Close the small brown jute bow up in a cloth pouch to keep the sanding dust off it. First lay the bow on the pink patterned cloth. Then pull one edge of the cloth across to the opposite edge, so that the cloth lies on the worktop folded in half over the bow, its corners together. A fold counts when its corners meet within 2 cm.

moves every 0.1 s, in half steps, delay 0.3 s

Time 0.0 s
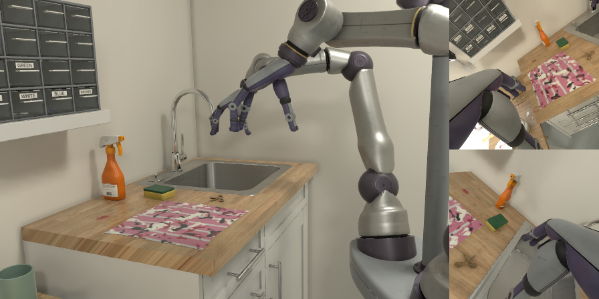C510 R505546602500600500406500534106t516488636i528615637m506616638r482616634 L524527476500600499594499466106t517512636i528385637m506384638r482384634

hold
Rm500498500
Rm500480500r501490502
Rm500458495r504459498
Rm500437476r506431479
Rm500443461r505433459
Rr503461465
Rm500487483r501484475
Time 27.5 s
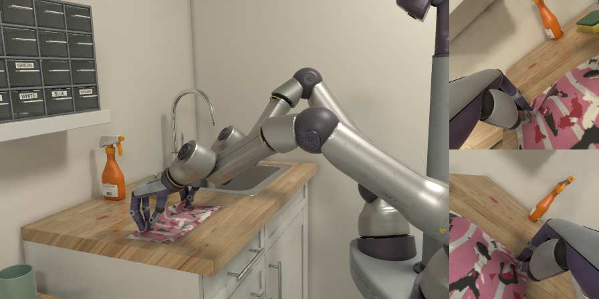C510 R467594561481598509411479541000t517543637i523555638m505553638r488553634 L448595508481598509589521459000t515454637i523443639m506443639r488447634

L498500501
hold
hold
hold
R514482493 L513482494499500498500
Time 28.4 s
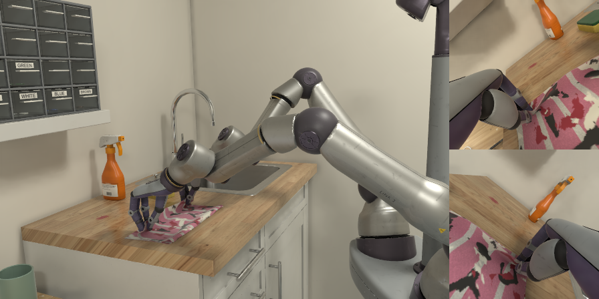C510 R469592560481598509411479541000t517543637i523555638m505553638r488553634 L450592507482598509589520459000t515454637i523443639m505443639r488447634

R567452468498500494500 L566452471496500493500
R573464466497500492500 L569466468496500493500
R571476467497500492500 L570480470497500492500
R565484469497500492500 L564488472498500494500
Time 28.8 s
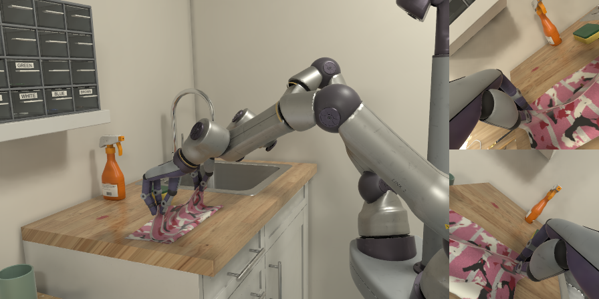C510 R481580554483598508411482541000t517543637i523555638m505553638r488553634 L461580502484598508590518459000t515454637i523443639m505443639r488447634

R559492474497500492500 L557492474498500494500
R549494477498500494500 L547494477498500494500
R537496483499500496500 L537496483
R508506497 L508506497
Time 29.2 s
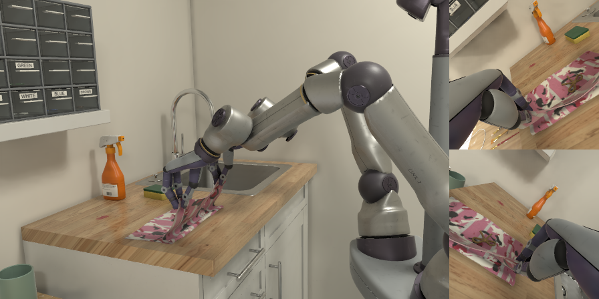C510 R496575548488599506410487541000t517543637i523555638m506553638r488553634 L475576496488599506590514459000t515454637i523443639m505443639r488447634

R478516510500500500500 L478516510
R454524520501500502500 L458524521501500502500
R445528525501498504500 L449526524501500504500
R436532528502498506500 L440532527502500506500
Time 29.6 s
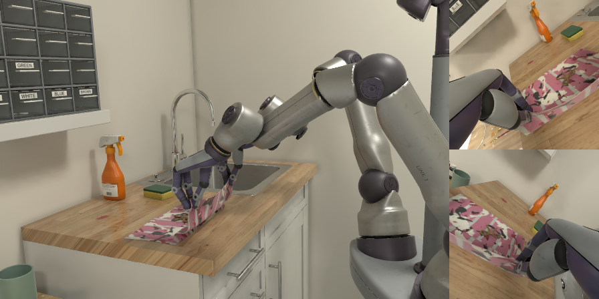C510 R501575546490599505410488542000t517543637i523555638m505553638r488553634 L479576494489599505590512459000t515454637i523443639m505443639r488447634

R434534529503500508500 L436532528503500508500
R433534532503500508500 L436534528503500508500
R436532530503500508500 L440532527504500507500
R440530527502500506500 L445532525504500505500
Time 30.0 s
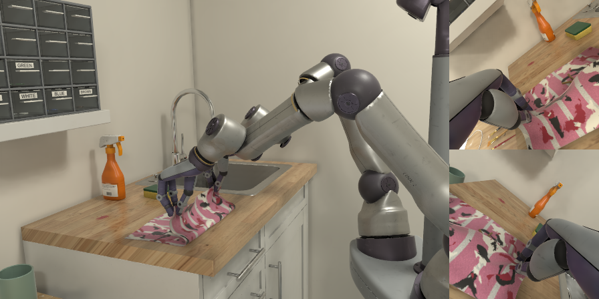C510 R488582551487599506410485541000t517543637i523555638m505553638r488553634 L468582499487599506590515459000t515454637i523443638m506443639r488447634

R448528522502500506500 L452528521502500506500
R457526521 L458526519
R463526517 L463524515
R470522512 L473520514501500502500
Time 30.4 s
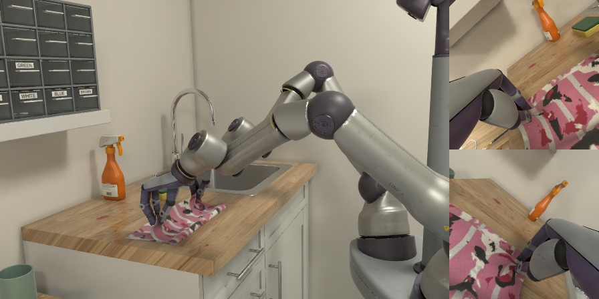C510 R475588557483598508411481541000t517543637i523555638m506553638r488553634 L456589505483598508589519459000t515454637i523443638m506443639r488447634

R478518510501500502500 L480516509
R489510506 L489508504
L494502502
hold
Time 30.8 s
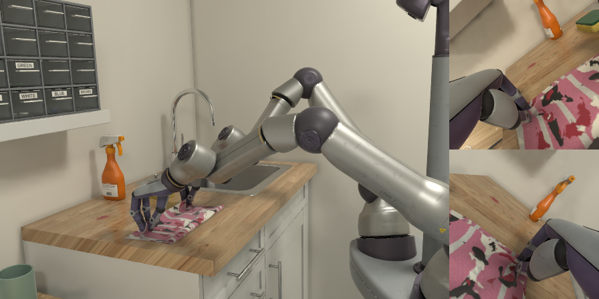C510 R468594561482598508411480541000t517543637i523555638m505553638r488553634 L449594508482598508589520459000t515454637i523443638m505443639r488447634

hold
hold
hold
hold
hold
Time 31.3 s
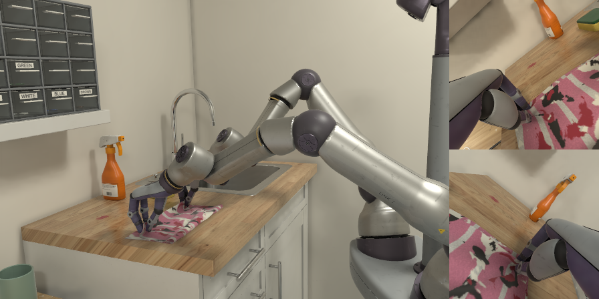C510 R467594561481598509411479541000t517543637i523555638m505553638r488553634 L448595508481598508589520459000t515454637i523443638m505443639r488447634

hold
R498498501t503525489i499488495m500495497r500504501 L498498501t504475489i499514494m500508495r500496501
R494498502t500499499i501508501m500513501r498520503 L494498502t502501499i501488502m500485502r498480503
R492498503t500475501i503536502m500538501r496540502 L492498503t501530501i503467501m500471500r496460502
R492498503t500462501i504538501m500539501r496540499 L492500503t501541501i504462500m500462499r496460499
R491498503t500463500i503532498m500525499r498524497 L491498505t501536500i502476498r498476497
R491500503t500480498m500514498r499510497 L489498506t500520498i501487498m500486498
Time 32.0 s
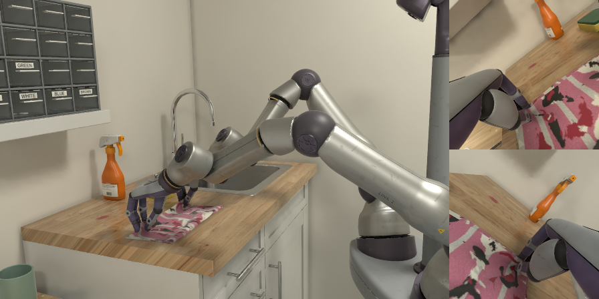C510 R466594561481598509411479540000t516544637i523560639m505560639r487566636 L447595508481598508589521459001t516453636i523437640m506435640r487434636

R489500506 L489498504r500497499
R489498506t500496499 L489498504
R489496506 L489496506t500501500
R489492506t500499500 L489492506
